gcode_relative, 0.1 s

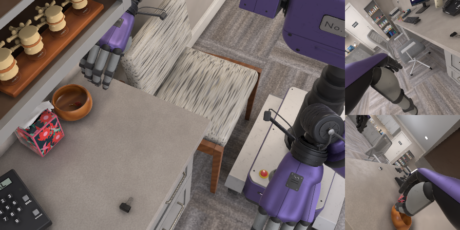R 565 -736 143, 49 -10 -87, 85 27 44, 44, tips 26 47 218, 37 117 220, 7 117 219, -22 118 213, -48 121 191. L 762 -48 107, 0 0 -100, -100 0 0, 168, tips 26 19 216, 37 -182 218, 7 -183 219, -22 -184 213, -49 -181 180. Camera 1286 -82 1214, -52 -28 -81, -47 88 0

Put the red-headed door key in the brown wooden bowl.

T1 G91 G1 X-1.0 Y0.9 Z-0.1 A0.3 B-0.1 C-0.1 S44.0
